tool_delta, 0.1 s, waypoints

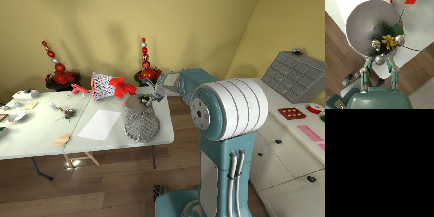R -75 460 521, -46 84 27, 51 0 86, 33. Base. Head 0 45. Camera 746, 0 70 71, 100 0 0

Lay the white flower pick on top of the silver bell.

R507500489500500499501 B500500500 E501500
